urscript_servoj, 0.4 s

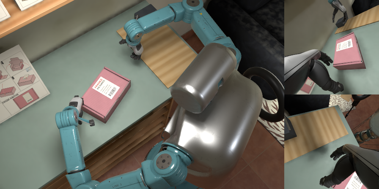R joints 89 43 -83 106 79 -94 -118, 508 -223 988, 67 -5 -74, -74 -4 -67, 73, tips 15 3 124, 21 91 126, 4 91 125. L joints 64 46 -53 102 77 -70 -9, 512 170 984, -1 0 -100, -56 83 1, 74, tips 15 -2 124, 22 -91 126, 4 -92 125. Torso joints 320. Base. Camera 66 464 2191, 19 -38 -90, -87 -50 3
servoj([1.5475, 0.7544, -1.4523, 1.8454, 1.3707, -1.6330, -2.0637]) # right
rq_move(62) # right
set_thumb([0.015, 0.003, 0.124]) # right
set_index([0.021, 0.091, 0.126]) # right
set_middle([0.004, 0.091, 0.125]) # right
servoj([1.1191, 0.8040, -0.9255, 1.7883, 1.3362, -1.2160, -0.1638]) # left
rq_move(58) # left
set_thumb([0.015, -0.002, 0.124]) # left
set_index([0.022, -0.091, 0.126]) # left
set_middle([0.004, -0.092, 0.125]) # left
set_torso([0.320])
set_base([0.000, 0.000, 0.0000])

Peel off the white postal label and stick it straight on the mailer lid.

halt
